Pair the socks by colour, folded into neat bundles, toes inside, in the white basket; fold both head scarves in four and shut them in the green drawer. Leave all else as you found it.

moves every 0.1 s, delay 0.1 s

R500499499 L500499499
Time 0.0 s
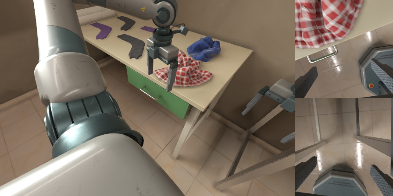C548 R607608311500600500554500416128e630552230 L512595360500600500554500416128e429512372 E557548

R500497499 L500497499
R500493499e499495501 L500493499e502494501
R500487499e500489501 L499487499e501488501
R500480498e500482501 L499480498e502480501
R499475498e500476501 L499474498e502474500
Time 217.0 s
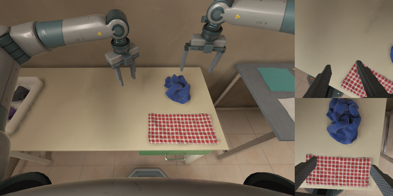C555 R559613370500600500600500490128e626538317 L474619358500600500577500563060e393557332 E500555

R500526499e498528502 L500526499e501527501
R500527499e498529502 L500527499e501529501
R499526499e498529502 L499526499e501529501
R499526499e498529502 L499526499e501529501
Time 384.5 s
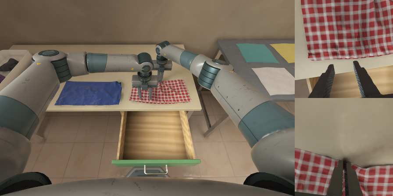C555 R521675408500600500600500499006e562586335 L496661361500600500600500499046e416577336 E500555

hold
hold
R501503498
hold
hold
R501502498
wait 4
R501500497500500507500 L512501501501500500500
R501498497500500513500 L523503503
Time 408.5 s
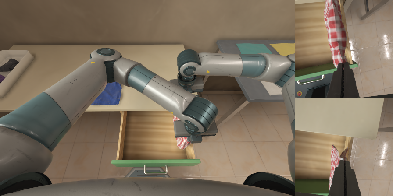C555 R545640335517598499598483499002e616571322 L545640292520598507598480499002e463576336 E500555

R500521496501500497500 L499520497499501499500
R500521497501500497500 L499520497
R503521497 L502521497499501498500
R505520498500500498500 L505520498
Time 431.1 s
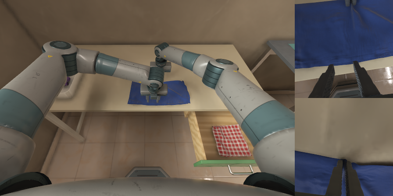C555 R519675404500600500600500498008e566586336 L507661357500597523600500498045e426571339 E500555

R501503498
hold
R501502498
hold
hold
R501503498
hold
hold
R501502498
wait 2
R501503498
hold
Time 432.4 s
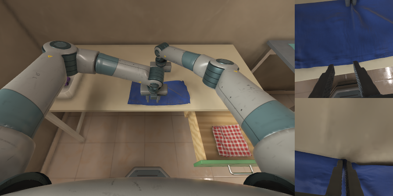C555 R519675404500600500600501498008e567586335 L507661357500597523600500498045e426571339 E500555

hold
R501502498
hold
R501503499
hold
hold
R501502498
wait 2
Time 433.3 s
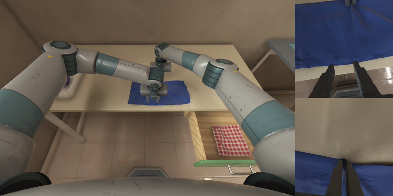C555 R519675404500600500600500498008e566586336 L507661357500597523600500498045e426571339 E500555

R501503498
hold
hold
R501502498
hold
hold
R501503498
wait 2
R501502499
hold
R501503498
hold
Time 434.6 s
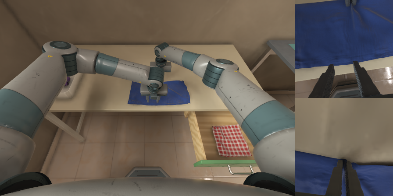C555 R519675404500600500600500498008e567586335 L507661357500597523600500498045e426571339 E500555

hold
R501502498
hold
hold
R501503498
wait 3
R501502498
hold
R501503499
hold
hold
R501502498
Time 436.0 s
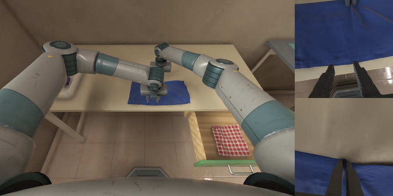C555 R519675404500600500600500498008e567586336 L507661357500597523600500498045e426571339 E500555

hold
hold
R501503498
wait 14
R500500499500500500505
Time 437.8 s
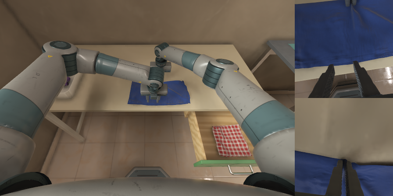C555 R519675404500600500600500498008e567586335 L507661357500597523600500498045e426571339 E500555

R501501499
R501502499
hold
R501502498500500499494
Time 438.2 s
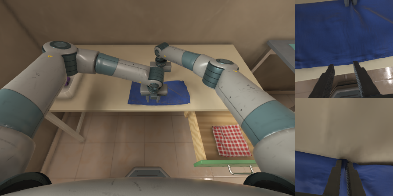C555 R519675404499600500600501498013e566586335 L507661357500597522600500498045e426571339 E500555

R501502498500500499494
hold
R501502498500500500500
hold
hold
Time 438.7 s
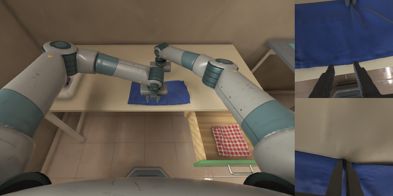C555 R519675404500600500600500498008e566586335 L507661357500597523600500498045e426571339 E500555

hold
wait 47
R501499498500500506500 L506503500501499500500
R501497498500500512500 L512507501502498499500
R502494498500500517500 L517510501503497499500
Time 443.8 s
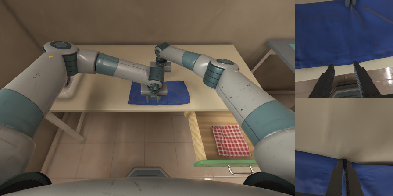C555 R519675404497600500600503498004e567586335 L508662357500597523600500499045e426571339 E500555

R501492499500500520495 L519511502503497500500
R501491499500500521500 L523516503503497500500
R500493499501500520500 L525521504503497500500
R500494499501500515500 L520521504
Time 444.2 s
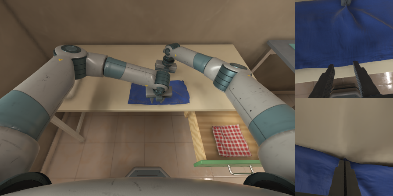C555 R519673403479598500598521498002e578588332 L513665358499597525600500502045e432575339 E500555

L512515504
L504510503
L500508502
hold
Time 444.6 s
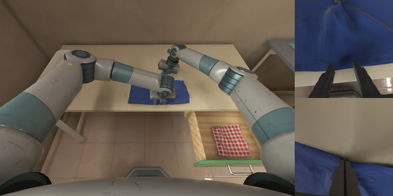C555 R519672403466594500594534498002e583591330 L518671359499596527600500504045e438579338 E500555

L499503500
hold
hold
L499499499
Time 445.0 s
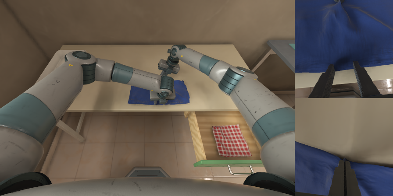C555 R519672403466594500594534498002e584591330 L518673360499596527600500504045e439580338 E500555

R499499499
hold
hold
L499498499
hold
hold
L499499499
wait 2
L499500501501501500500
L499501503501502500500
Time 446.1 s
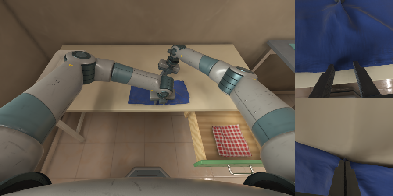C555 R519672403466594500594534498002e584591330 L518673359499596527600500504045e438580338 E500555

hold
L500500502
L500499500500501500500
hold
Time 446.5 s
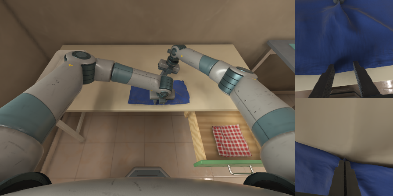C555 R519672403466594500594534498002e584591330 L518673361500596528600500502045e438580338 E500555

hold
L499499499
L499500500
L499501500
L499503500
L499503500
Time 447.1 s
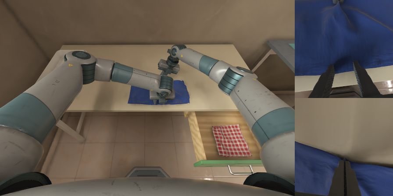C555 R519672403466594500594534498002e584591330 L518673361500596528600500501045e438580338 E500555

L499503500500500500496
L499504500
hold
hold
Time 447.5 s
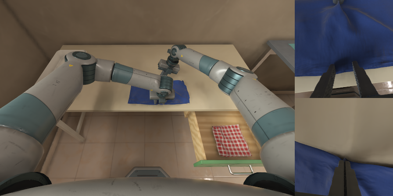C555 R519672404466594501594534498002e584591330 L518674361500596528600500501041e438580338 E500555

L499503499500500500494
hold
hold
hold
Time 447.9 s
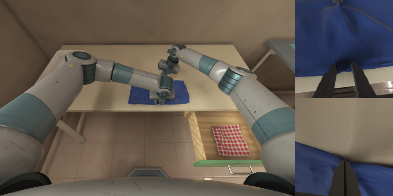C555 R519672404466594501594534498002e583591331 L518674361500596528600500501036e439580338 E500555

L499503499500500500495
hold
hold
L499502499
L499502499500500500494
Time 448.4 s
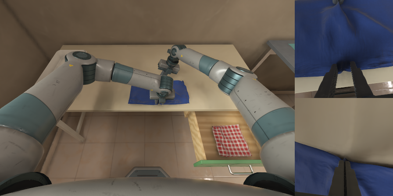C555 R519672404466594501594534498002e583591331 L518674361500596528600500501031e439580338 E500555

L499503499
hold
hold
L499503499500500500495
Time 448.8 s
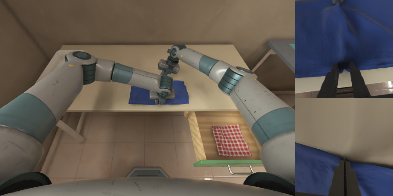C555 R519672404466594501594534498002e584591330 L518674361500596528600500501025e439580338 E500555

hold
hold
hold
L499503499500499500494
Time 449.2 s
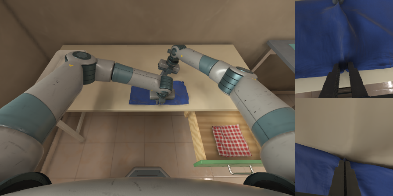C555 R519672404466594501594534498002e584591331 L518674362500596528600500501020e439580338 E500555

hold
hold
hold
L499503498500500500495
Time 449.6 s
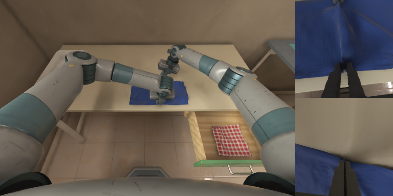C555 R519672404466594501594534498002e584591331 L518674362499596528600500502015e439580338 E500555

hold
hold
hold
L499503498500500500497
hold
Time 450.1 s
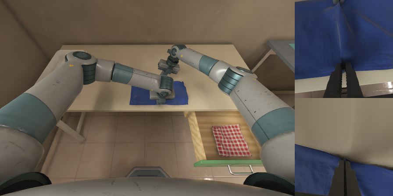C555 R519672404466594500594534498002e584591330 L518674361499596528600500502010e439580338 E500555

L499503499
hold
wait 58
L499500499
L499501498
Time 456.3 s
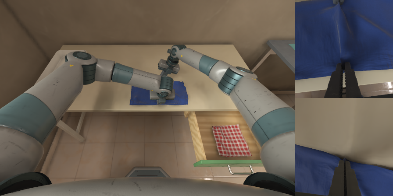C555 R519672404466594501594534498002e583591331 L518674362500596528600500502007e439580338 E500555

L499500498
L499499498500500500495
hold
hold
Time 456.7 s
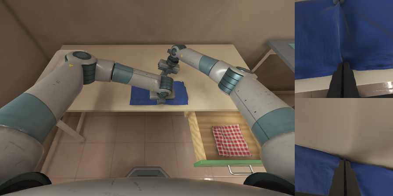C555 R519672403466594500594534498002e584591330 L518674361499596528600500502002e439580338 E500555

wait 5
R499494498 L500493498499501500500
R499488498500500499500 L500487499498501499500
R500483499500500498500 L500482499498502499500
R500482499500500497500 L499480499
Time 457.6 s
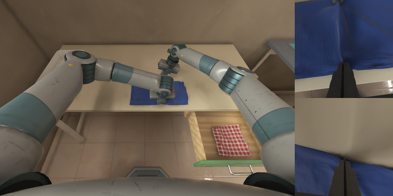C555 R519671403466594501594534498002e584590330 L518672361500596527600500501002e438579338 E500555

R499482499500500497500 L499480499498501500500
R499481498500500497500 L500480499498501500500
R500480498 L500480499498501500500
R500480499500500498500 L500480499498501500500
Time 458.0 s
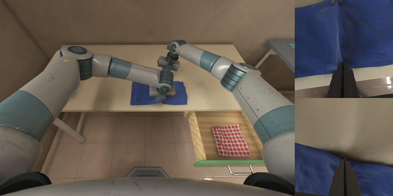C555 R519665403469595501595531498002e585587331 L518666361500597525600500500002e437575339 E500555

R500481499500500498500 L500480499
R500481499500500497500 L500479499499501500500
R500480499 L500479499499501500500
R499481498500500498500 L500481499498501500500
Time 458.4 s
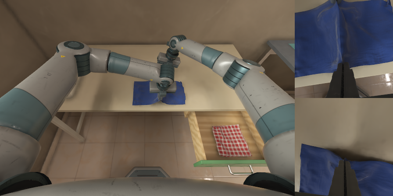C555 R519660403471596501596529498002e586584332 L518661361501597524600500499002e436571340 E500555

R499486498 L499486499
R499492498500500499500
hold
R499498499
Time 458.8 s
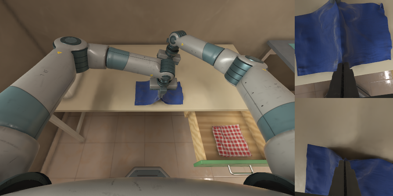C555 R519655403474596500596526498002e586581333 L518655361501598522600500498002e436568340 E500555

hold
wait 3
R498498499
hold
hold
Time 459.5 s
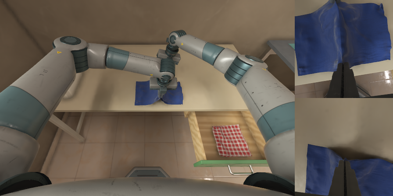C555 R519654403474596501596526498002e586581333 L518655361501598522600500498002e436568340 E500555

hold
R499499498
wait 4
R500490499500500499500 L500490499
R500480499500500498500 L500481499500500499500
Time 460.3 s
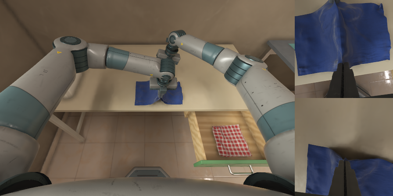C555 R519654403474597501596526498002e586581333 L518655361501598522600500498002e436568340 E500555

R500472499 L500472499499500498500
R500470498500500497500 L499470498
R499470499 L499469499499500498500
R499470499500500497500 L500470499499500498500
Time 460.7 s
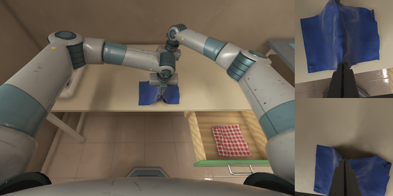C555 R519648403476597501597524498002e587577334 L518648361502598521600498498002e434564341 E500555

R499470499 L500470499499500498500
R500469499500500497500 L500470499
R500470498 L500470498499500498500
R500470498499500497500 L499470498
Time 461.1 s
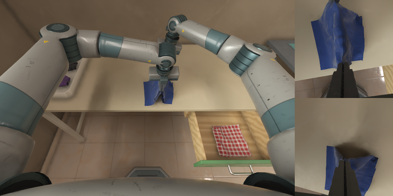C555 R519638403479598501598521498002e587571336 L518639361504598520600496498002e432558341 E500555

R500472496 L500471497498500498500
R500473495500500497500 L501473495
R502475493 L501475494
R502476493500500498500 L502476492499500499500
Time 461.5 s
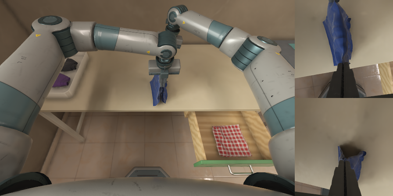C555 R519628403482598500598518498002e586566337 L519629360506598519600494498002e431553342 E500555

R503476492500500498500 L502476492
R502478491500500498500 L503477491499500499500
R504483485500500497500 L505482486499500499500
R507488479500500497500 L507488479499500499500
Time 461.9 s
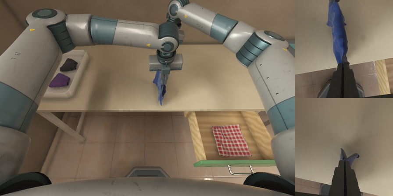C555 R520621400484599501599516498002e588562337 L520621358507598518600493498002e430549342 E500555

R510493473499500497500 L509493473499500499500
R511495471499500497500 L511495471498500499500
R511496470499500497500 L511496470
R511496470499499497500 L511496470498501498500
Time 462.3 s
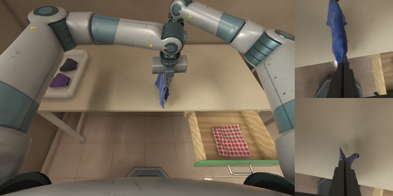C555 R523619393487599500599513498002e594560335 L523619350508598516600492499002e432548342 E500555

R511496470500499497500 L510496470
R511496470500500497500 L510496470499500498500
R511496470500500496500 L510496470498500498500
R510496470499500496500 L511497470
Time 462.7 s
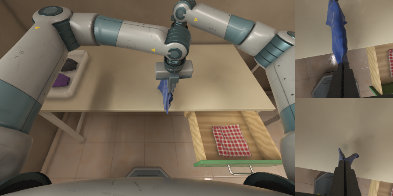C555 R527618383490600501600510498002e601560333 L526618341510598515600490498002e435548342 E500555

R511498469499500496500 L511498470
R511499469499500497500 L511500469499500499500
R511500468499500497500 L511501468499500498500
R511501468499500496500 L511501468
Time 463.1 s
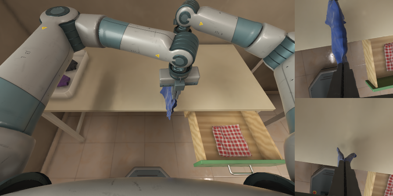C555 R531618374494600500600506498002e606559330 L530618331511598514599489498002e440548342 E500555

R511501467499500496500 L511501467499500498500
R511501468500500496500 L511501468498500498500
R511501468500500496500 L511501467
R511501468500500496500 L512501468
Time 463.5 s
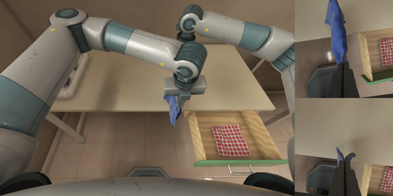C555 R535618364498600500600502498002e611560328 L534619321513598513599487498002e445549342 E500555

R510501468499500496500 L512501467499501498500
R511501468499500496500 L511502468
R511501468499500496500 L511502468499501498500
R510501468500500496500 L511501468499500498500
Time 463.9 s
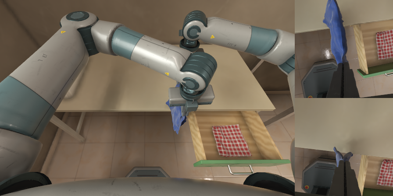C555 R538619355502600500600498498002e615560325 L537619312514598512599486498002e452550341 E500555

R509502469500500496500 L510502469498500498500
R509504470499500495500 L509503471
R507505472499500495500 L508505472499500498500
R507505473499500495500e502495499 L508506473499500498500
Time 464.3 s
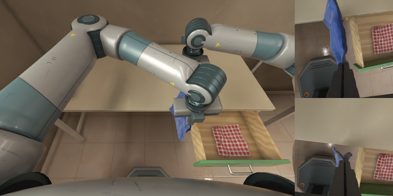C555 R541620345506600500600494498002e618560323 L541620303516598510599484498002e458552340 E500555

R507505473500500495500e501487500 L508506473499500497500
R507504475500500495500 L507505474
R504503481500500496500 L505503481499501498500
R502501489
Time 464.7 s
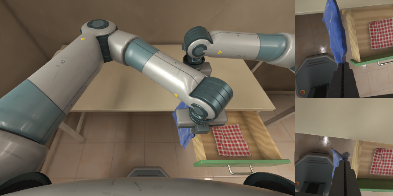C555 R544622336513599500599487498002e619557323 L544622294519598509598481498002e464555339 E500555

hold
L499499498
hold
hold
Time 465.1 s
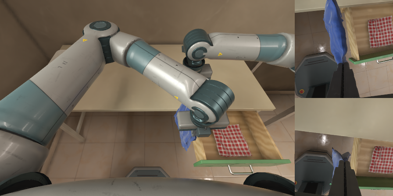C555 R544622335514599500599486498002e618557323 L545622292519598508598481498002e466555339 E500555

hold
hold
hold
B500496500
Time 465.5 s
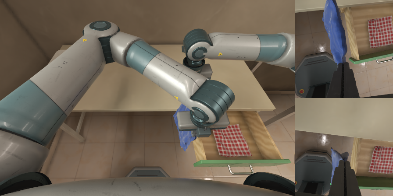C555 R544622335514599500599486498002e618557323 L545622292519598508598481498002e466555339 E500555

B500490500
B500482500
B500473500
B500465500
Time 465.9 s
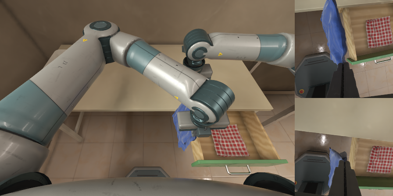C555 R545622335514599500599486498002e618557323 L545622292520598508598480498002e465555339 E500555

B500459500
B500453500
B500447500
B500443500
